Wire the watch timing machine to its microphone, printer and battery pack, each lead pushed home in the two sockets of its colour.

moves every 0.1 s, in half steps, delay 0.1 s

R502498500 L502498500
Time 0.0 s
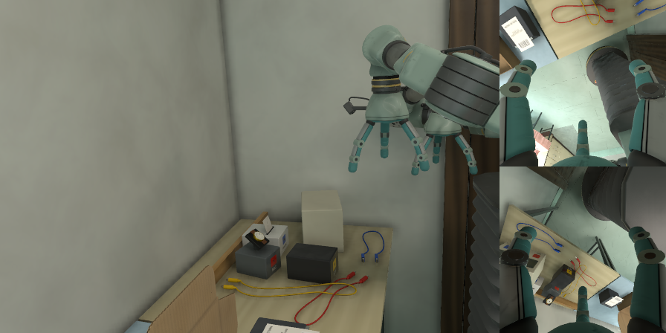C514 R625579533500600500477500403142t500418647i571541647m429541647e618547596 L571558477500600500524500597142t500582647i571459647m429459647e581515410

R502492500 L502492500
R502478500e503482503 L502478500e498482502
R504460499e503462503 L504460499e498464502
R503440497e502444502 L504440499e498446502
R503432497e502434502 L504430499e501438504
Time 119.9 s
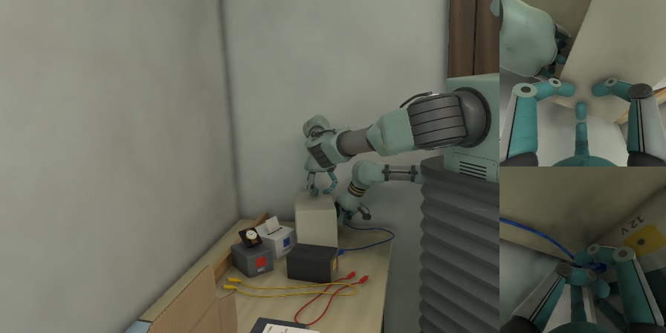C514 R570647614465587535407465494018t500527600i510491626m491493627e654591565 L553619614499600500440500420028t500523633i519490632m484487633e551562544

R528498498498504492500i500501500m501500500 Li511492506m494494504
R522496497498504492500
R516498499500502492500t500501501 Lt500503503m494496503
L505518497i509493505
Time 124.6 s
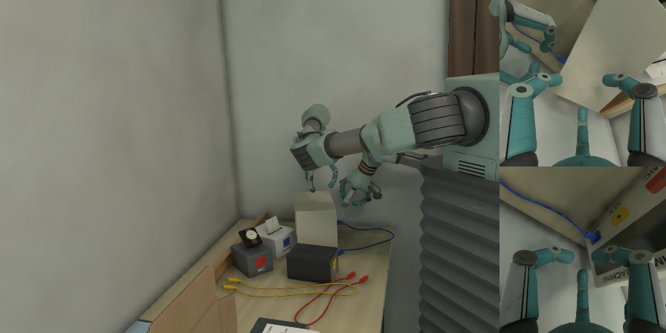C514 R578627609464586537407463496028t500478632i520511633m480511633e664593568 L551607605500600506447505415070t500543645i537478646m462478646e538561536

R556448419508520507500 L470496359527460490500
R565436421508524509500 L470498349530456489500
R571422432509526512500 L469504343532454487500
R573410448509528512500 L467512345532456485500
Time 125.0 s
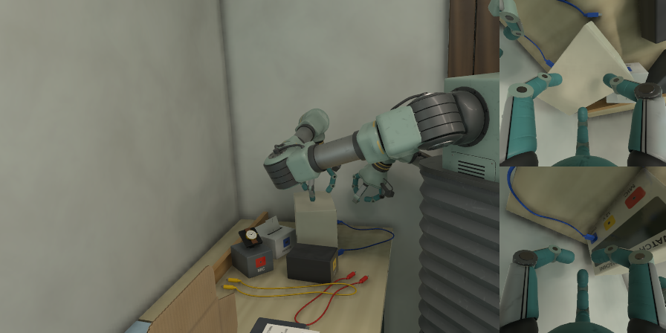C514 R586618596465583544409459505028t500478632i520511633m480511633e668600563 L546607584501598522467521408071t500543646i538478646m462478646e519566512

R568402473509526512500 L471538363529462484500
R559402500508524510500 L476562388523468485500
R545410527508520510500 L485582428516478490500
R530424547506516509500 L492586463511486494500e509546429
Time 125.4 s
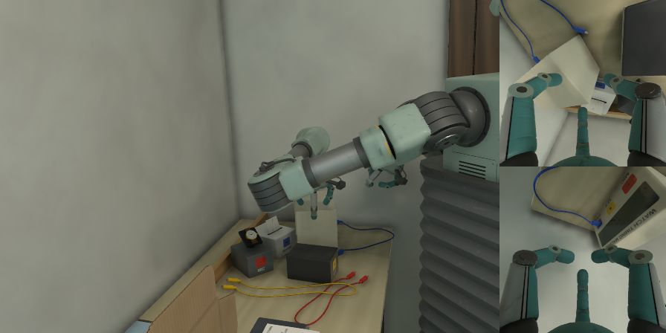C514 R595605592466579552413453514028t500478632i520511633m480511633e667605557 L541612565502593536488536408071t500543646i538478646m462478646e509569482

R518438555506512507500e489468533 L498580490
R510452555503510505500e496466540 L502566502
R506468538 L503540503
L502518502
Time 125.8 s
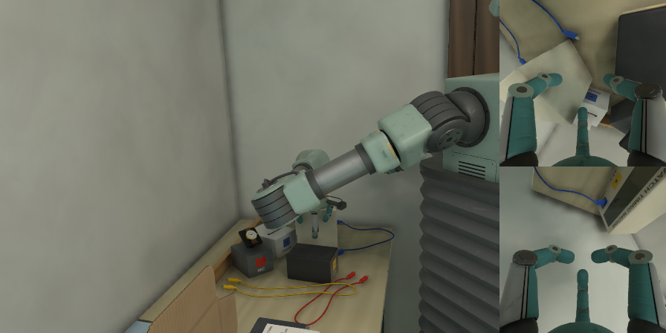C514 R599594601467575557417449520028t500478632i520511633m480511633e665602560 L540626561503591541494541409071t500543646i538478646m462478646e510576472

R503492503
hold
hold
hold
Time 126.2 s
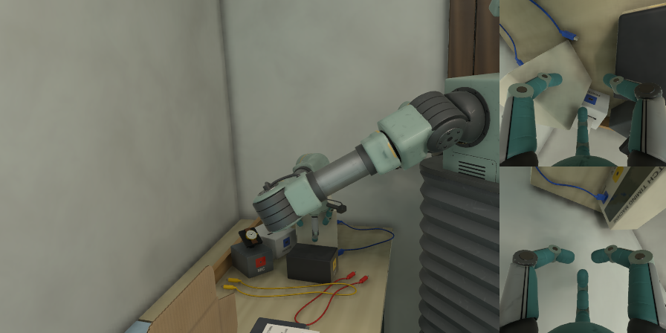C514 R599593602467575557417448520028t500478632i520511633m480511633e665600562 L540628561503591541494541409071t500543646i538478646m462478646e511578472

hold
hold
R503496497 L502498502
L503498503
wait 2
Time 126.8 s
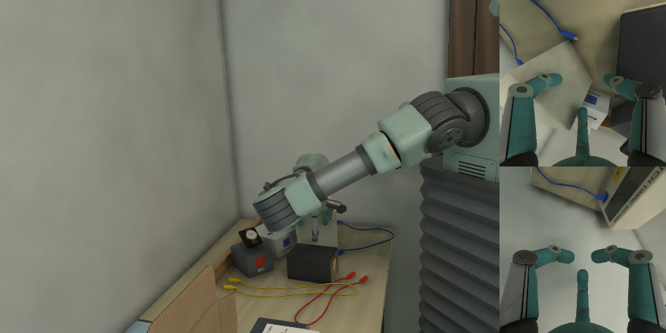C514 R599593602467575557417448520028t500478632i520511633m480511633e665600562 L540628561503591541494541409071t500543646i538478646m462478646e511578472

hold
hold
L504496509
L504496520
L503496534500504500500
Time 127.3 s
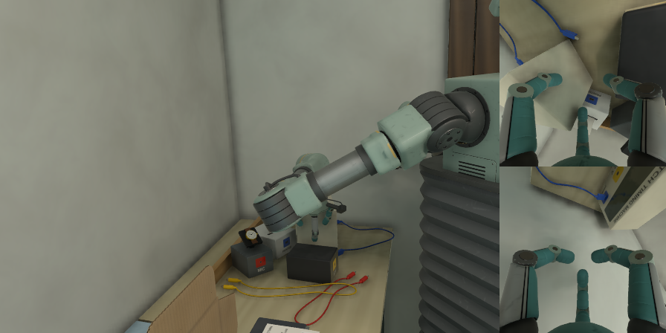C514 R599593602467575557417448520028t500478632i520511633m480511633e665600562 L540628562503591541494541409071t500543646i538478646m462478646e511578473

L503496542500510500500
L502498547500514500500
L503498553500516500500
L502500557500518500500i500495500m498494501
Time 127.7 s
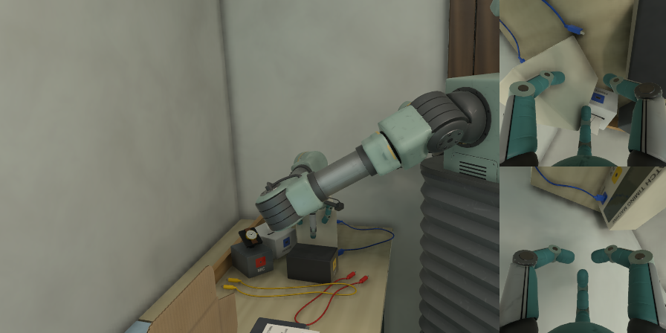C514 R599592602467575557417448520028t500478632i520511633m480511633e665600562 L540627567504591541490541409066t500543646i538484646m463487645e512579477

L502502559498520498500i501494500m498489502
L503504563498520498500i500489500m497484502
L505506560497520497500i500486501m497479503
L507508552497516497500i501485501m496476503
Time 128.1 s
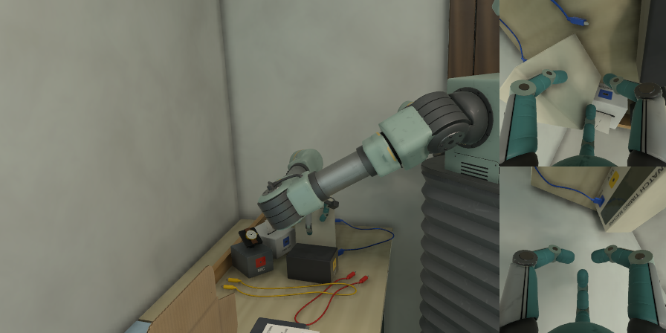C514 R599592601467575558417448520028t500478632i520511633m480511633e665600562 L539627573507591542482542411065t500543646i537487645m462494644e514580482

Li503488501m497477502
Li502487501m498477502
Li502486501m497476501
Li503487501m498477501
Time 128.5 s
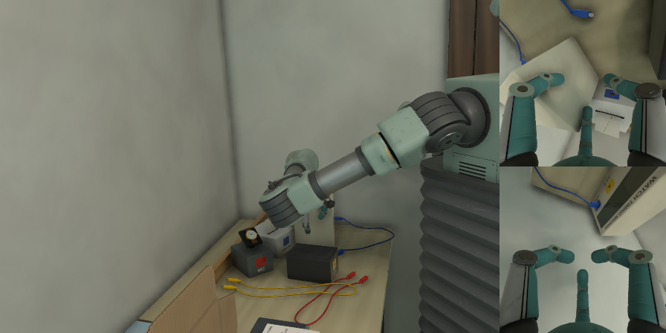C514 R599593602467575557417448520028t500478632i520511633m480511633e665600562 L539628577510591541479542412070t500543646i536479646m460484646e515580486

Lm500480499
Lm501480499
L509492506500504500500i504493501m502481499
L509492506m503483499
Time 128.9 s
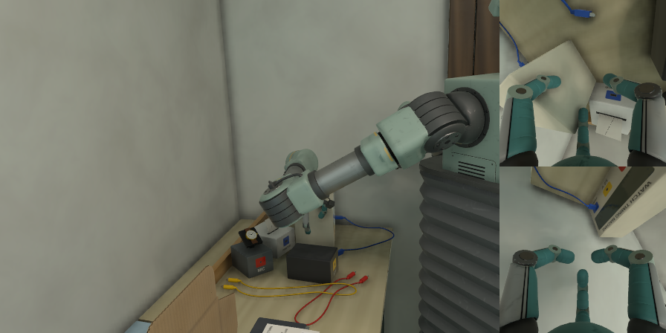C514 R599593603467575557417448520028t500478632i520511633m480511633e665600562 L539629577510591539478541411074t500543646i536474646m459477646e515581487

Li503495500m503484499
Li502497500m503486499
Li502501500m504488499
L510486500502502500500t500496495i500505498m504497498
L512466487500498498500t500491492i493511491m509507491
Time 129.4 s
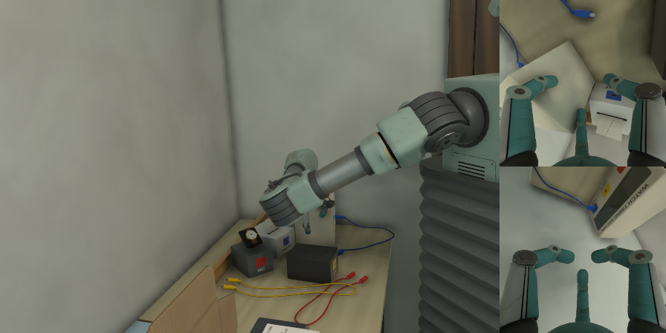C514 R599593602467575557417448520028t500478632i520511633m480511633e665600562 L539628578510592539478540411077t500543646i539471646m460474646e515580487

L523446475497492497500t500488487i492510490m509508490
L556436474491474488500t500489491i489509489m510510489
L595436484488456480500i490507493m509508493
L620440495482442473500i490506496m509507496
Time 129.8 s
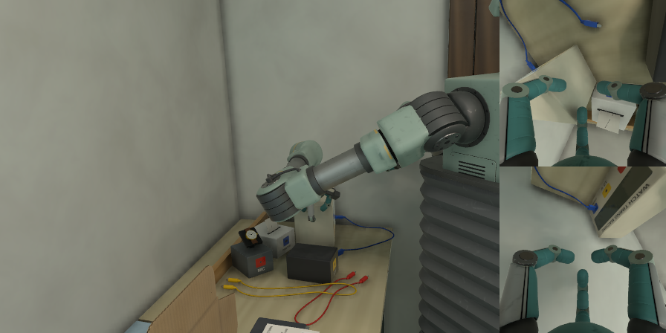C514 R599593603467575557417448520028t500478632i520511633m480511633e665600562 L544621575511592538486539409048t500530633i528483635m472483635e513577487

L625448502482440473500m507505498
L616462506483448477500t500498499i496503499
L597476506488460484500t500495500
L564488505492476491500t500502501i495503498m505503498
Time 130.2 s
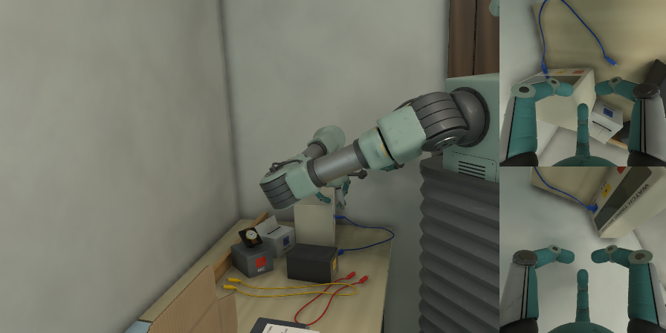C514 R599593602467575557417448520028t500478632i520511633m480511633e665600562 L561614575513593533517531406034t500528633i521488633m479488633e516574498

Lt500492495i486508491m515508491
Lt500497498i496502498m504502498
Lt500489495i491505495m509505495
Lt500501503i508495505m492495505
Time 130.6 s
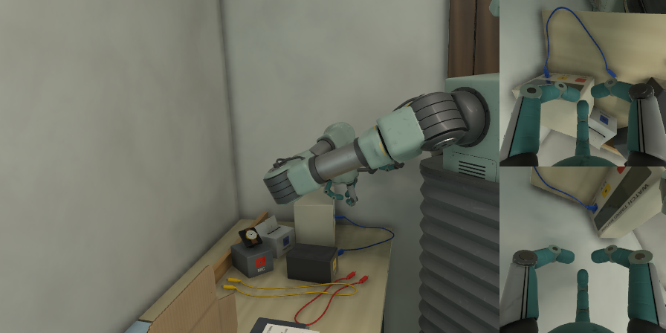C514 R599593602467575557417448520028t500478632i520511633m480511633e664600561 L569613576513594531528527408017t500521630i512493628m488493628e518573504

hold
B500499503
B501497510
B502495520
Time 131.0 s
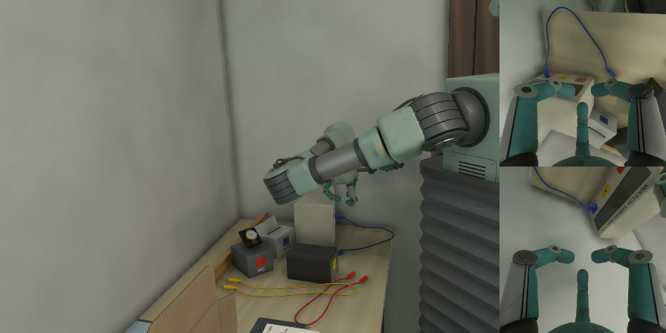C514 R598593602467575557417448520028t500478632i520511633m480511633e664600562 L568613576513594531528527408027t500522633i519489632m482489632e518573504

B504492531
B505490541
B506487551
B507485559
